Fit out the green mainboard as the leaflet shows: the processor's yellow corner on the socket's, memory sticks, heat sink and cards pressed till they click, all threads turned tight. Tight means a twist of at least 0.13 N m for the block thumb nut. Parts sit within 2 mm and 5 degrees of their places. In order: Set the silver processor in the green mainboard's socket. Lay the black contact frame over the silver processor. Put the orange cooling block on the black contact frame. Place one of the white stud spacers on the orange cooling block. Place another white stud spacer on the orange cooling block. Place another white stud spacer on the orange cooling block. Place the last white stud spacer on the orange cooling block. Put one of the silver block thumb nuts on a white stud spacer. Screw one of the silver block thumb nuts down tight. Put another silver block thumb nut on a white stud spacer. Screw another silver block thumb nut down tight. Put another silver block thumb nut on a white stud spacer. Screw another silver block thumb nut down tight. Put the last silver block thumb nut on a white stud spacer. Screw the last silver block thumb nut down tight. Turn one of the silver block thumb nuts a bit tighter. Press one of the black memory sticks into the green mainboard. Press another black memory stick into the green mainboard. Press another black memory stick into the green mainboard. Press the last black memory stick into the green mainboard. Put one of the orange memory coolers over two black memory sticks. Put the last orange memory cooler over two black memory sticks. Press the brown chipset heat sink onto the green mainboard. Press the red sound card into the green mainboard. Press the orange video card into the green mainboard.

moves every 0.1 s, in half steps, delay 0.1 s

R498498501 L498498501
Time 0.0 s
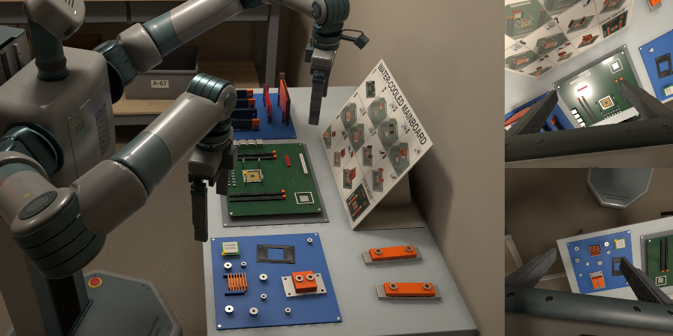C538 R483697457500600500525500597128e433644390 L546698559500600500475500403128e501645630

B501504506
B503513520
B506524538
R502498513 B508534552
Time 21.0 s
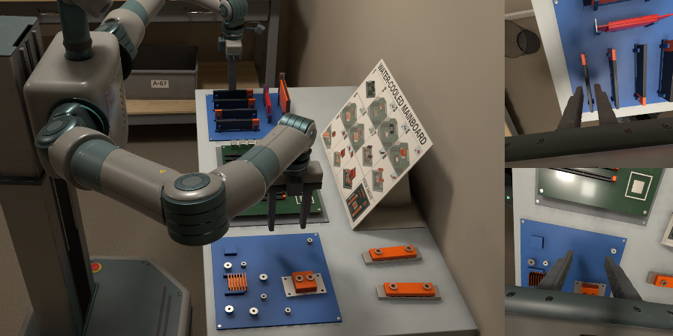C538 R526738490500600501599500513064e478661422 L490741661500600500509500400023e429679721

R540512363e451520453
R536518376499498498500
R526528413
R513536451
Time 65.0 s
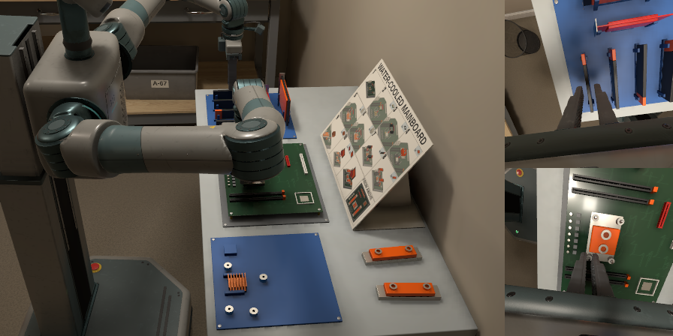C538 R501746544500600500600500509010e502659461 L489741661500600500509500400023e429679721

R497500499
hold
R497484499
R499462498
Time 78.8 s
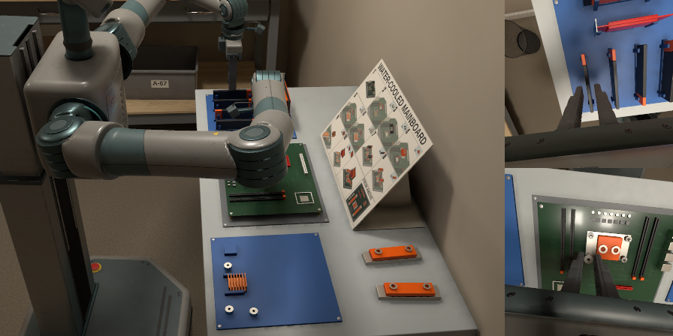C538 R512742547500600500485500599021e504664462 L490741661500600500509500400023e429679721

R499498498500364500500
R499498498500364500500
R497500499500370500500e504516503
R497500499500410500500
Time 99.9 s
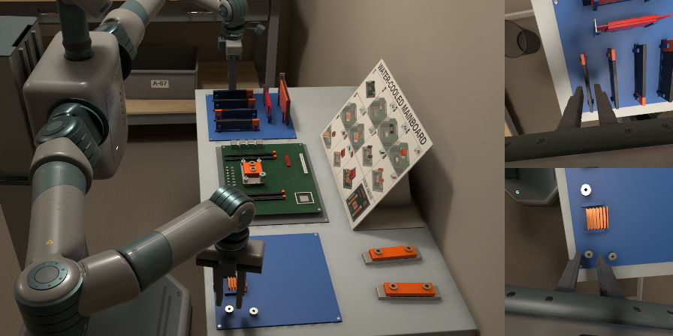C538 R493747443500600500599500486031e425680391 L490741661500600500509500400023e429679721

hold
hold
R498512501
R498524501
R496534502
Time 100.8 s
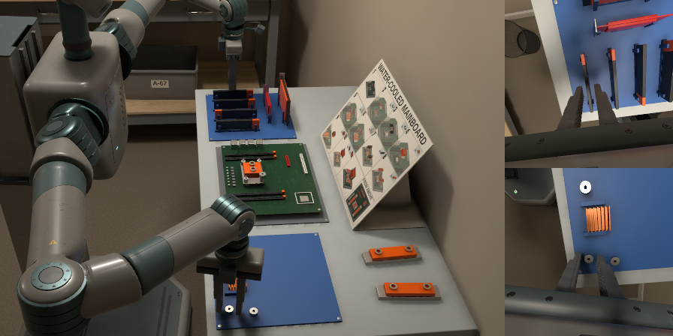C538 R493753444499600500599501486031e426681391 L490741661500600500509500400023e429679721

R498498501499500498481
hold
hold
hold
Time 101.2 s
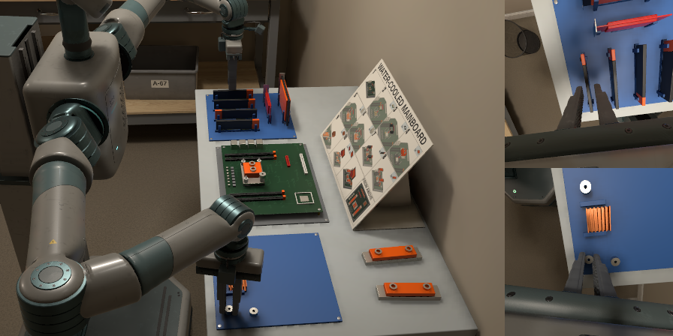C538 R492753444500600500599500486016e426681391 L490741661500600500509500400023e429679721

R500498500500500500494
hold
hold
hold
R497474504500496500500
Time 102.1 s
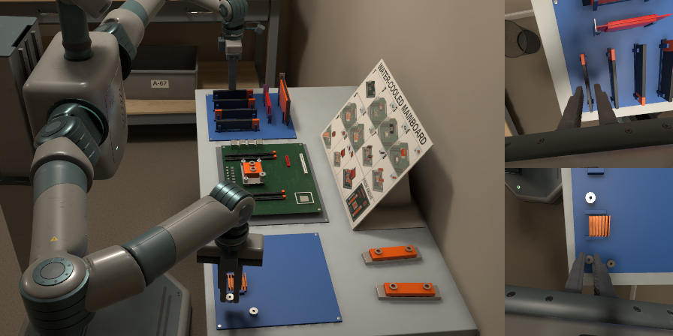C538 R493746449500600500600500500016e428679392 L489741661500600500509500400023e429679721

R507476647501390502500e627448552
R505482652503384501500e631450564
R503484653503382501500e635450577
R504486655503382501500e636456588
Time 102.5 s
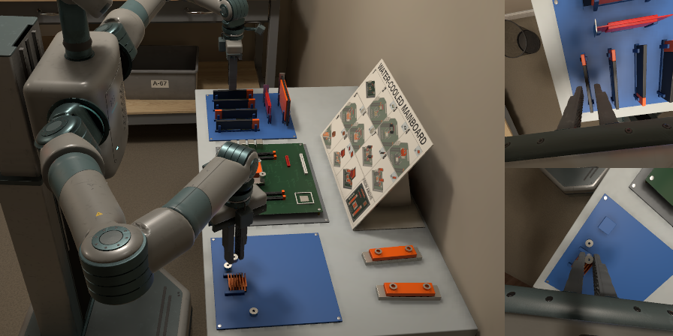C538 R495742474500600499579501562016e449670400 L490741661500600500509500400023e429679721

R504486655503384501500e636460604
R506486654503384501500
R506484654502384499500
R506484654502384499500e616480632
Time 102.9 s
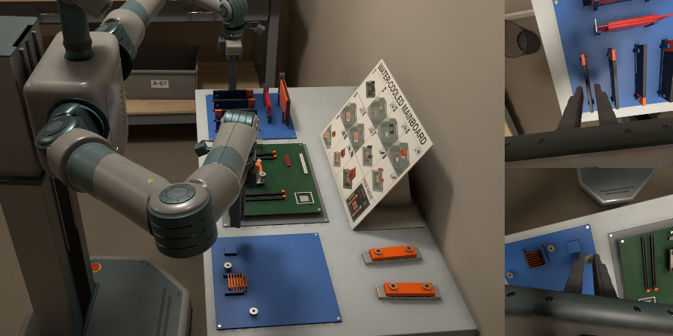C538 R496739501500600499519501598016e473663417 L490742661500600500509500400023e429679721

R505486652502384499500e605484637
R505484652503384501500e594490641
R505486652503384501500e583496646
R505484652502384499500e573502649
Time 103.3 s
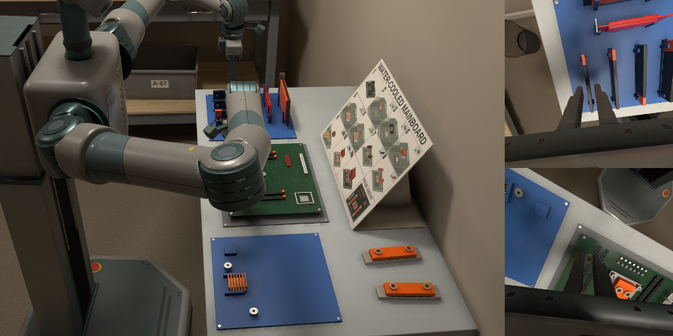C538 R497737528500600499450500587016e492659441 L490741661500600500509500400023e429679721

R506486649502384499500e562506648
R505488643502388499500e550512643
R503494631502398499500e539518630
R502510593502426499500e526522592
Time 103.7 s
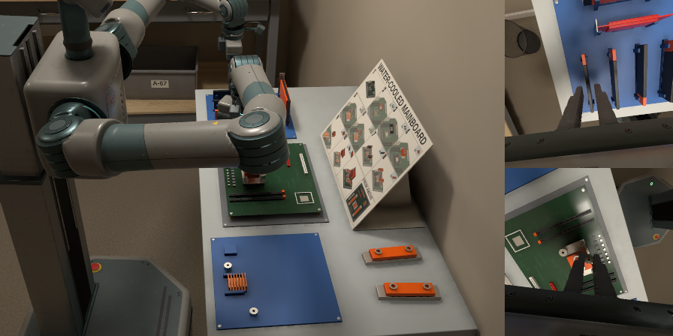C538 R499735555500600499406500535016e504659468 L490742661500600500509500400023e429679721

R500528554502456499500
R500528518
hold
hold
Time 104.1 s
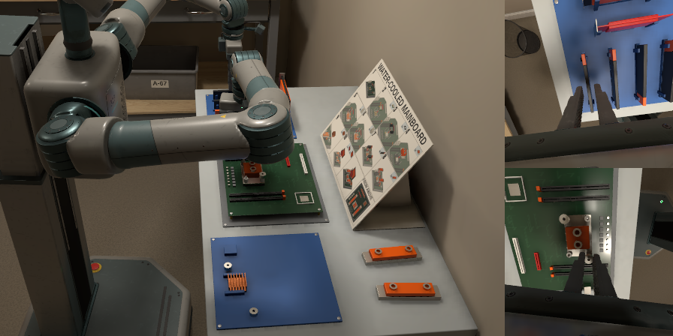C538 R499739564500600500400500509016e508663480 L490742661500600500509500400023e429679721

R497498499
hold
R497498499500498500500
R498498496500490500500
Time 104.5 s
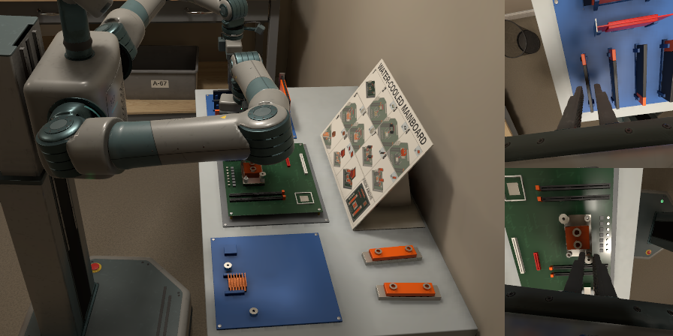C538 R499739565500600500400500509016e508664480 L490741661500600500509500400023e429679721

R498498496500482500500
R498502496500484500500
R499506498
R499510498
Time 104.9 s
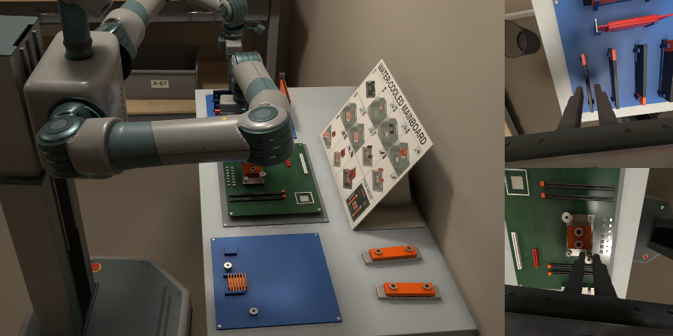C538 R499739564500600500400500500016e508664480 L490741661500600500509500400023e429679721

R499510498
R499510498
R496508497
R497506499
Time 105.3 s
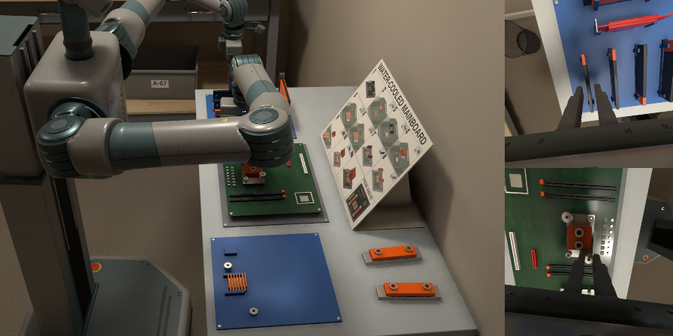C538 R499741564500600500400500500016e508666480 L490741661500600500509500400023e429679721

hold
hold
hold
R497500499500546500500
R497500499500592500500e497484504
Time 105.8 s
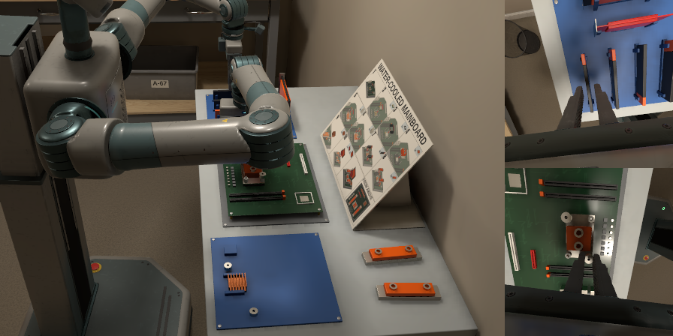C538 R499742564500600500400500501016e509666480 L490741661500600500509500400023e429679721

R497500499500626500500
R497500499500634500500
R497500499502636499500e496480504
R497500499502636499500
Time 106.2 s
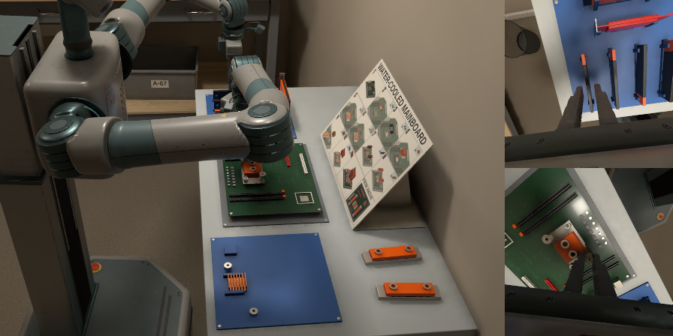C538 R499742564500600499426500567016e508663481 L490742661500600500509500400023e429679721

R497500499502636499500e494474505
R497500499500636500500
R497500499500638500500
R497500499500638500500e494474505
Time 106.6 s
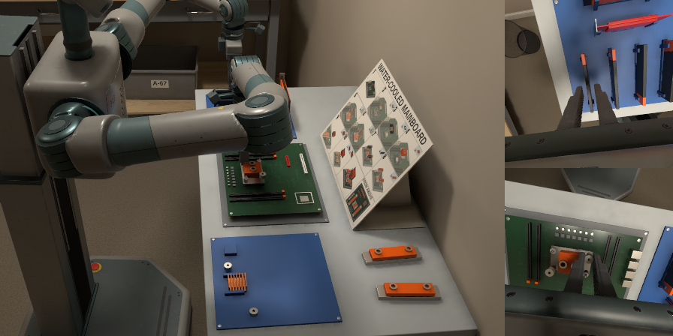C538 R499742564500600500499500600016e507658481 L490742661500600500509500400023e429679721

R498500501500636500500
R498500501500636500500
R498500501500636500500e491470509
R498500501502636499500
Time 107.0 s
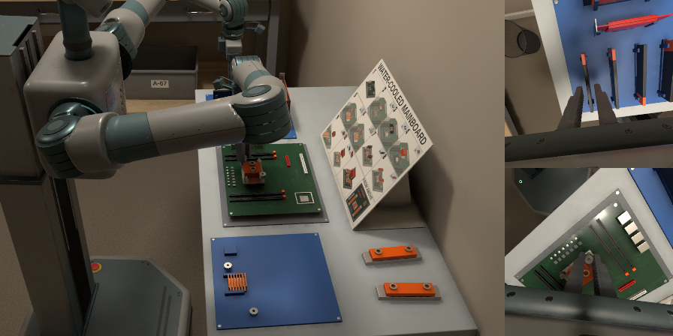C538 R499742564500600499573501568016e506654482 L489741661500600500509500400023e429679721

R498500501502636499500
R498500501500636500500e488466513
R498500501500636500500
R498500501499638498500
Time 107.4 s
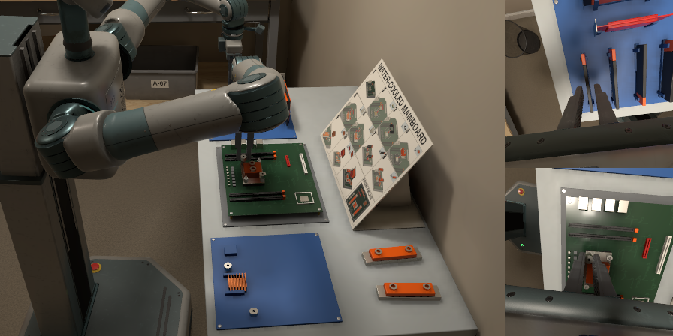C538 R499742564499600500600501492016e504648484 L490741661500600500509500400023e429679721

R498500501499638498500
R498500501501636497500e485460519
R498500501502636499500
R498500501502636499500e480454522
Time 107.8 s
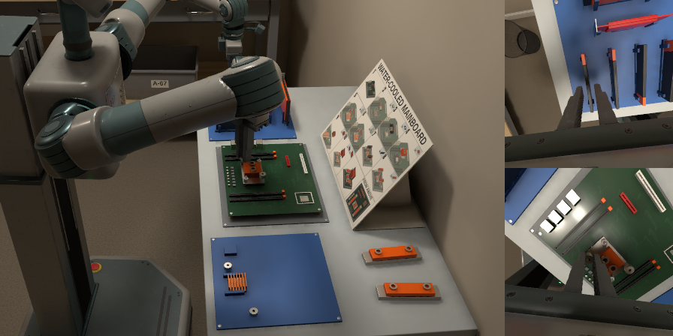C538 R499742564500600500561500421016e501641486 L490741661500600500509500400023e429679721

R500498500500636500500
R500498500499636498500
R500498500499636498500
R500498500499636498500
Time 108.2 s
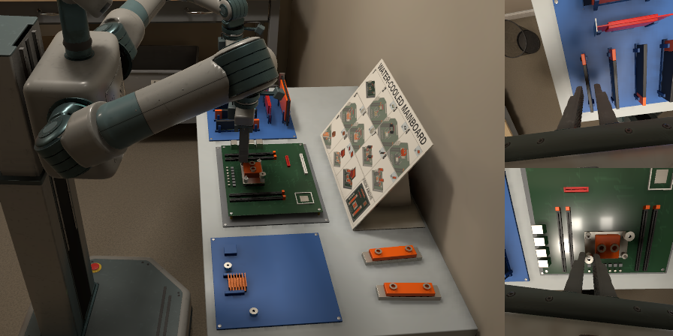C538 R499742564499600500483500401016e497633490 L489741661500600500509500400023e429679721

R497498499499638498500e466448540
R499498498499630498500
R499498498499590498500
R499498498499546498500
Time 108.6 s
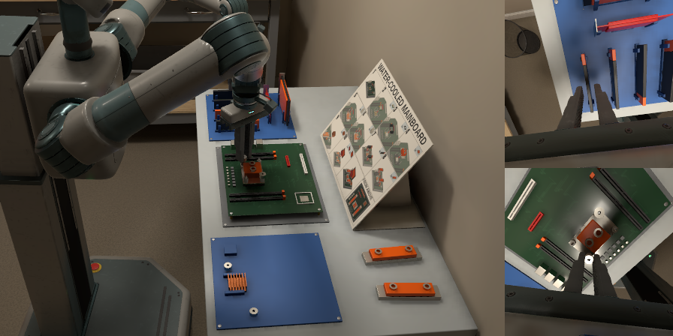C538 R499742564500600500417500444016e492624496 L490741661500600500509500400023e429679721

hold
hold
R499498498502500499500
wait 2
R498498501500454500510
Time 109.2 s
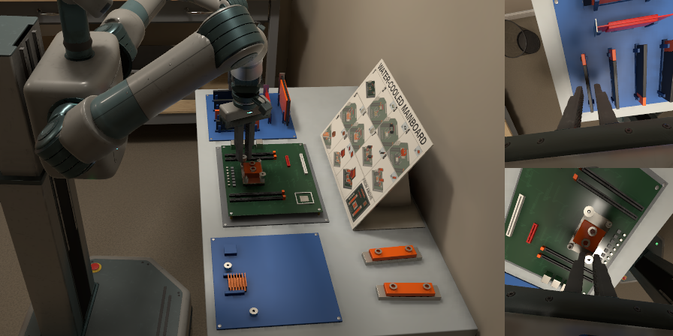C538 R499742564500600500411500454016e490622498 L490741661500600500509500400023e429679721

R498498501500408500505
R498498501502374499500
R498500496502366499500e534552465
R498500496500364500500
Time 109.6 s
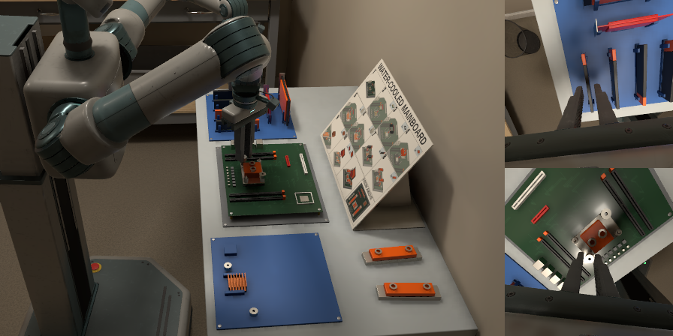C538 R499742565500600500438500421021e494627494 L490741661500600500509500400023e429679721

R497498499500362500500
R498498501500362500500
R499498498500364500500e524548477
R499500498500364500500
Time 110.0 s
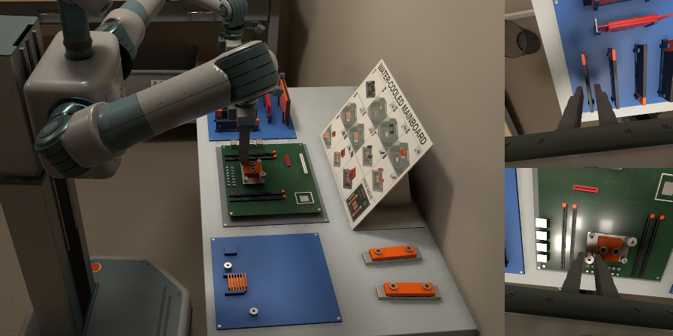C538 R499742565500600500517500401021e499635489 L490741661500600500509500400023e429679721

R496500497500364500500
R497498499500364500500e518544486
R497498499501364502500
R497498499501364502500e514538488
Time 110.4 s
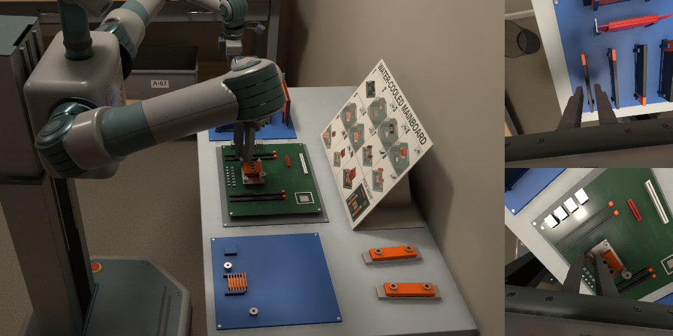C538 R499742564500600500584500446021e502643485 L490742661500600500509500400023e429679721

R496500497500364500500
R496498497500364500500
R497498499500364500500e512536494
R499498498500364500500
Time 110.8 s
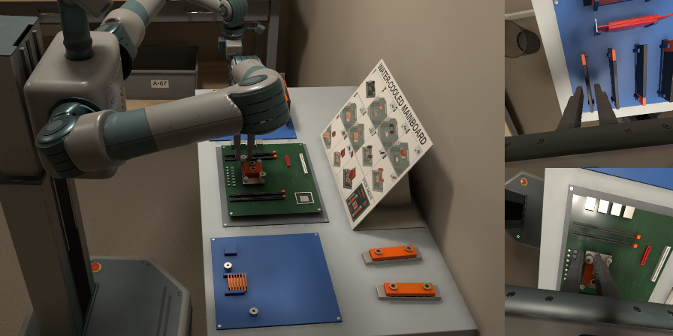C538 R499742565500600500597500525021e504650483 L490741661500600500509500400023e429679721

R499500498500362500500
R498500496500362500500e510534493
R496498497500364500500
R499498498500364500500e507526496
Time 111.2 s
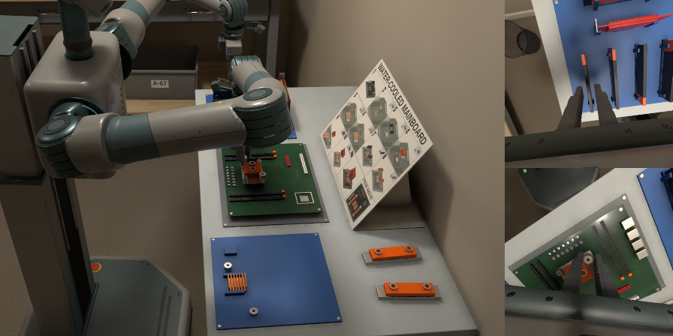C538 R499742564500600500546500589021e506656482 L490741661500600500509500400023e429679721

R499498498500364500500
R499500498500364500500
R497498499500364500500e506526495
R496498497500364500500
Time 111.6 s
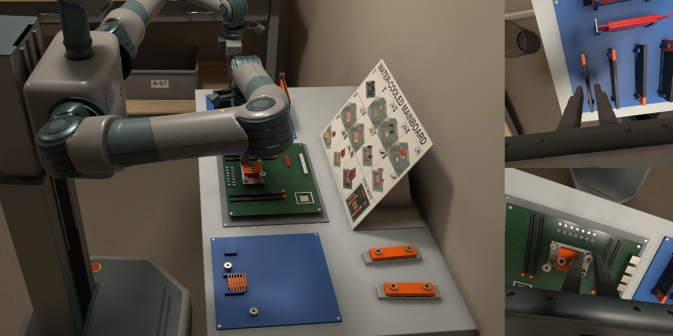C538 R499742564500600500466500594021e507661481 L490741661500600500509500400023e429679721

R499498498500362500500
R499498498500362500500e504522500
R499500498500370500500
R497498499500410500500
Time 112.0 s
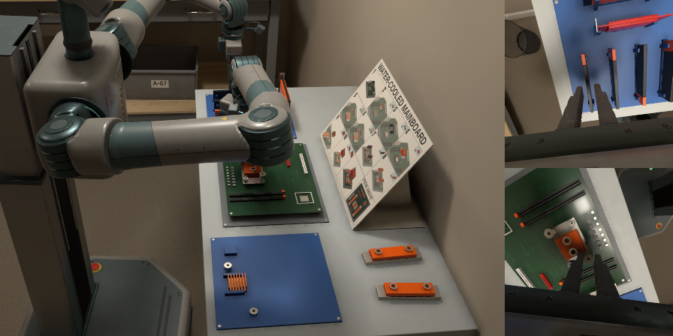C538 R499742564500600500408500538021e508665480 L490741661500600500509500400023e429679721

R497498499500454500500
hold
hold
hold
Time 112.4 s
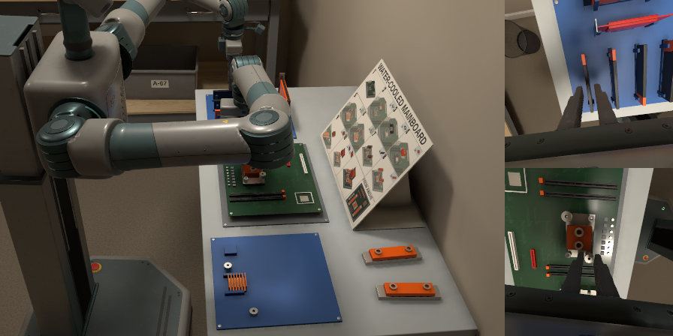C538 R499742565500600500400500499021e509667480 L490741661500600500509500400023e429679721

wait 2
R496500496
R497500495
hold
R498498496
hold
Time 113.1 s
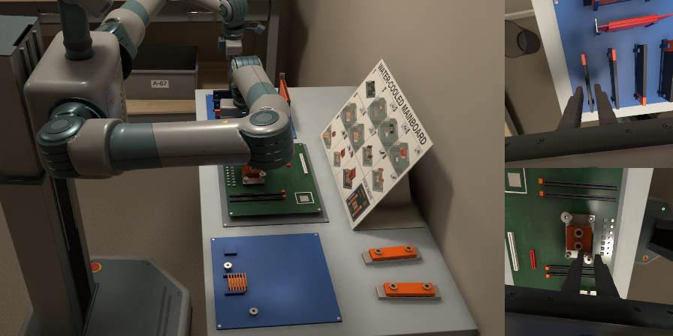C538 R499742564500600500400500499021e509667480 L490741661500600500509500400023e429679721

hold
R497498499500546500491
R497498499500592500500e497484504
R497498499500626500500
R497498499499634498500
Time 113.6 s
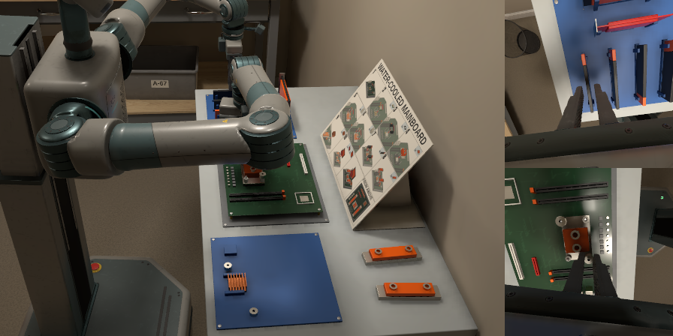C538 R499742564500600500403500522017e508666480 L490742661500600500509500400023e429679721

R499498498499636498493
R499498498500636500500e496476504
R499498498502636499504
R498498496502638499500
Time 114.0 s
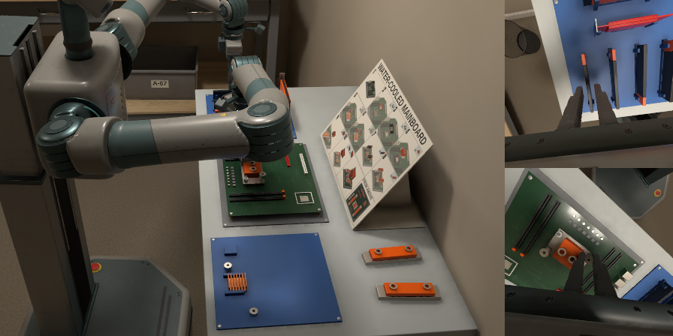C538 R499742564500600500450500586017e508662481 L490741661500600500509500400023e429679721

R498498496500638500500e494476505
R498498496500638500500
R498498496500636500500e491468509
R498498496499636498500
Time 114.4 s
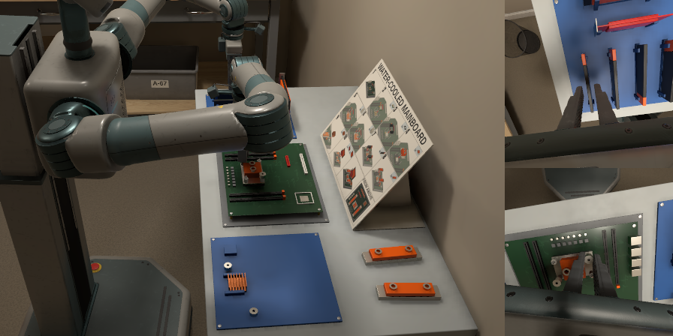C538 R499742564500600500530500595017e507657481 L490742661500600500509500400023e429679721

R498498496499636498500
R498498496500636500500e490468512
R498498496500636500500
R498498496500638500500
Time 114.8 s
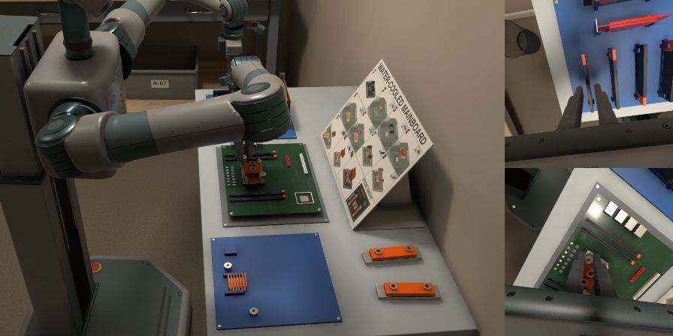C538 R499742564500600500590500543017e505651482 L490742661500600500509500400023e429679721

R498498496498638501500e489466514
R497498495498636501500
R497498495498636501500
R496498496500636500500e483460520
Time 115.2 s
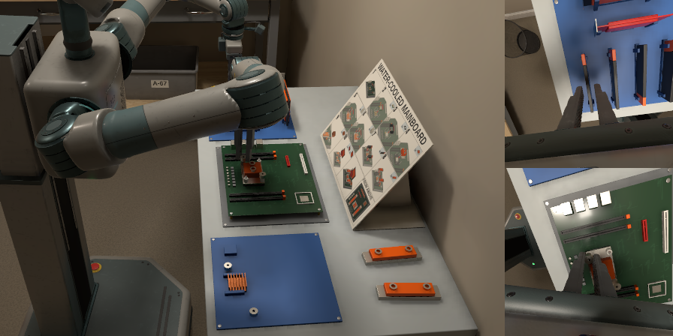C538 R499742564500600500592501462017e503645484 L490741661500600500509500400023e429679721

R496498496500638500500
R496498497500636500500
R496498497498636501500
R498498496498636501500e478454531
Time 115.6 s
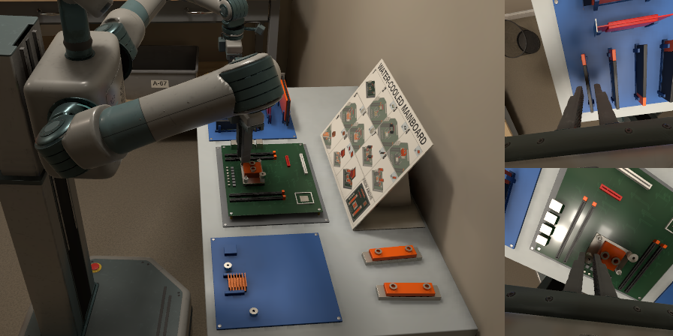C538 R499742564500600501534501406016e500638486 L490742661500600500509500400023e429679721

R498498496498638501500
R498498496497638499500
R498498496497636499500
R498498496497628499500
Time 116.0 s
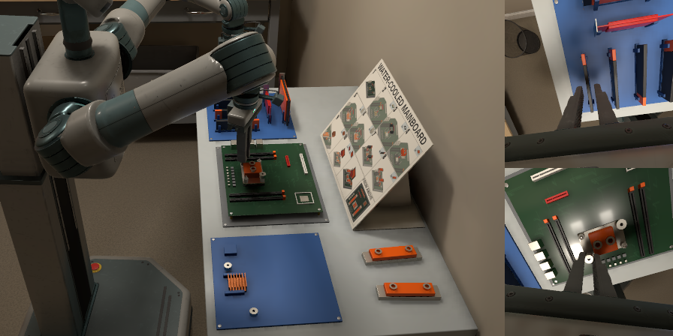C538 R499742564499600501453500412016e496630491 L490741661500600500509500400023e429679721

R498498496499590498500
R498498496500546500500
R498498496500514500500
hold
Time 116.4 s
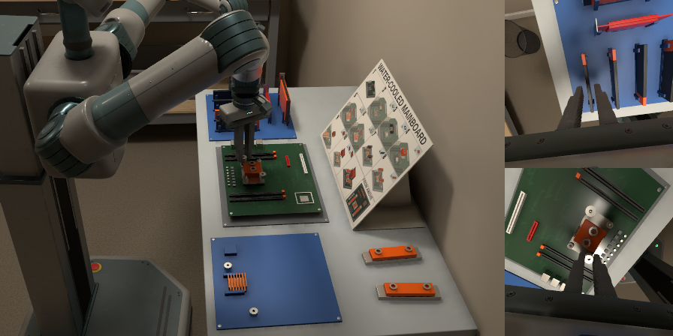C538 R499742564500600500412500453016e491623496 L489742661500600500509500400023e429679721

hold
R498498496500454500510
R498498496499408498505
R498498496500374500500
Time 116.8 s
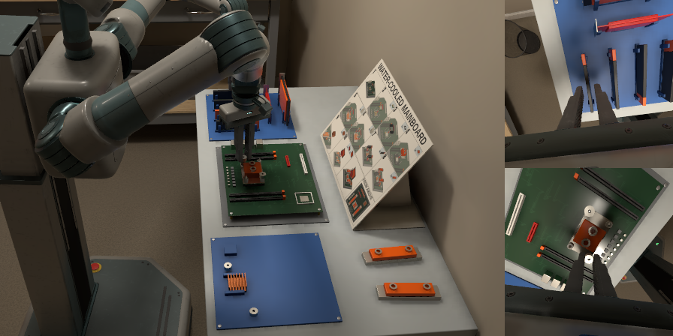C538 R499742564500600500414500449022e492624496 L490741661500600500509500400023e429679721

R499498498500364500500e531552473
R497500499500364500500
R497498499500364500500
R496500497500364500500
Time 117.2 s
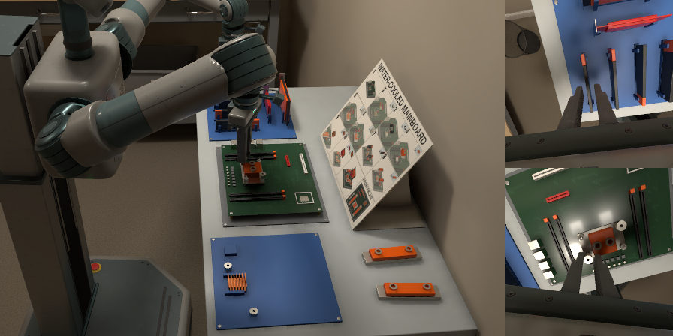C538 R499742564500600500475500403021e497632490 L490741661500600500509500400023e429679721

R499498498500364500500
R499500498502362499500e519544484
R499498498502364499500
R496498497500364500500
